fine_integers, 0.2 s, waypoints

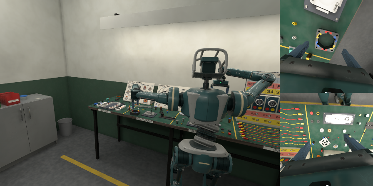R 310 -168 308, 0 0 -100, 0 100 0, 110. L 444 603 93, 3 0 -100, -99 16 -3, 110. Base. Camera -1064 225 611, 95 21 -23, 22 -98 2
30988,-16796,30846,-4,31409,1,11000,44375,60267,9331,-20239,23717,-227,10997,0,0,0

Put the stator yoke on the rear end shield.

30999,-16796,30875,-4,31414,-1,11000,44479,60253,6917,-20248,23680,-133,11000,21,52,-4
